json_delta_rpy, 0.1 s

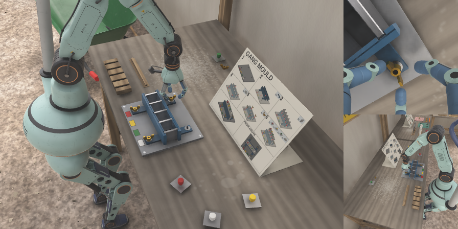R 361 -105 51, -1 0 -100, 92 40 -1, 48, tips 0 -32 146, 26 16 146, -29 17 146. Base. Camera -88 -1179 1076, 27 66 -70, 92 -39 0

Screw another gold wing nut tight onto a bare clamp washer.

{"arm": {"position": {"x": 3.4, "y": 7.2, "z": -0.1}, "rotation": {"roll": 0.0, "pitch": 0.0, "yaw": 0.7}, "grip": 0.33}}
